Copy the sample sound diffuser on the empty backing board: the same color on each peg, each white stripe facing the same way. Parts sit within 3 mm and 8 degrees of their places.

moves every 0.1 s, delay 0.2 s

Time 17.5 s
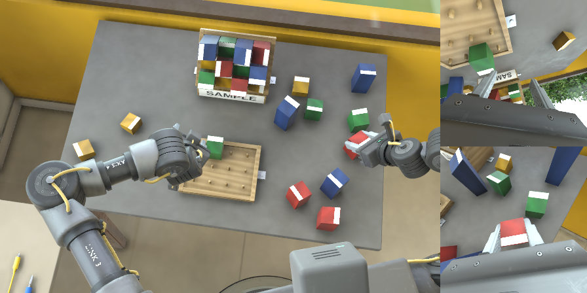C568 R592822387463577552581500558043e675778327 L480810383500575566419462544070e421744324

R450476497500485500500e474481543 L466504502500518521500e481502484
R445480496500483500500e471478543 L466505501500517522500e482504484
R444484495500482500500e468481540 L467505500499517522500
R444487494500482500500e464486536 L468506500499517522500
R444489494500482500500e460493533 L468506501498517522500
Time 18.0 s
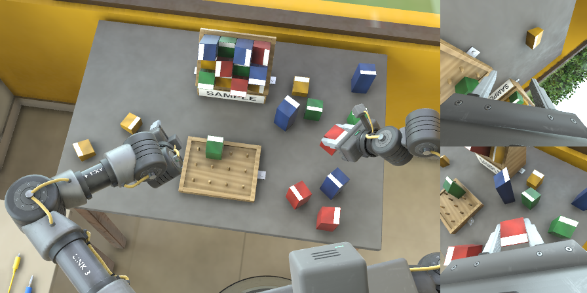C568 R571811385452576543567500574043e664772344 L464812384493574567453438563070e412744317

R443490494500483500500e458492531 L468506501498517521500
R443492495500483500500e458492528 L467506501497517521500
R443493495500482500500e456495524 L466507500496517522500
R443496494500482501500e455499520 L467507500496517522500
R444500494500482501500e453505516 L468507500496517522500
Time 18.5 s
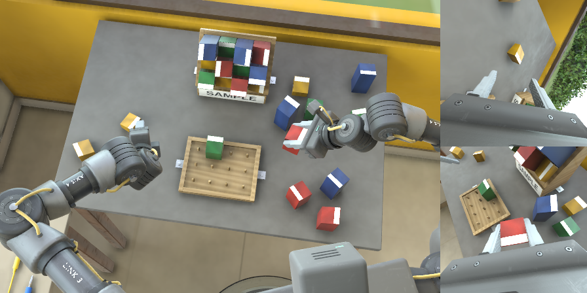C568 R544806382442577528543500590043e645767360 L448815384486573567496432574070e406743310

R447506494500483500500e454506513 L468507500496517521500
R456512495500486500500 L468506501495517521500
R468517496500490500500 L466507500494517521500
R484517498 L468506501494517521500
R494514500500498501500 L468506500493517522500
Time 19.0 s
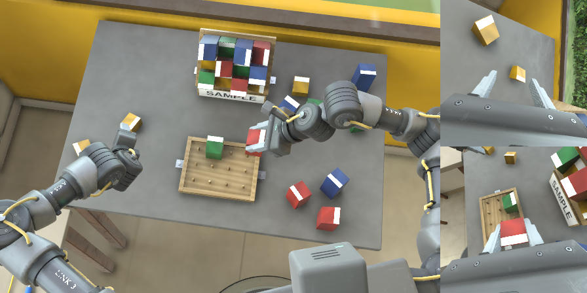C568 R519809379437577511516500599043e623768367 L432819384478572566540445573070e400742303

R499507500 L469506500493517522500
R500503500500500500500 L468506500492516521500
R500500500 L468507500492515520500
L470506500492515519500e497494497
L475505500494513516500e497494497
